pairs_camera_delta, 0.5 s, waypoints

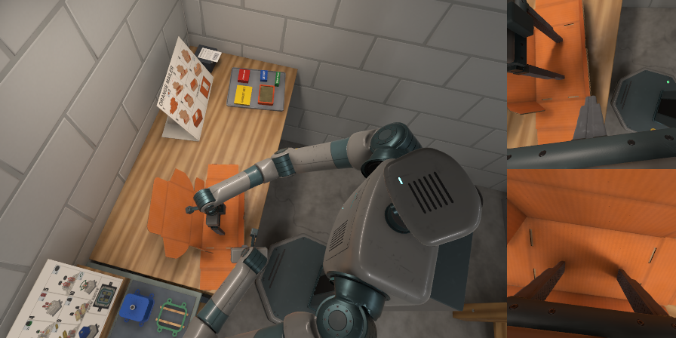R -138 225 1340, 15 42 89, 0 -90 43, 110. L -36 321 1217, -14 10 98, 99 0 14, 0. Base. Camera 1329, 4 -43 -90

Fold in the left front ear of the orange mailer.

R: position x=+5 y=+5 z=+14 rotation rx=-0.1 ry=+0.9 rz=-0.3 grip=+1 | L: position x=+41 y=+54 z=+13 rotation rx=-1.8 ry=+0.2 rz=-9.5 | base forward=+0 left=+0 turn_left=+0.0
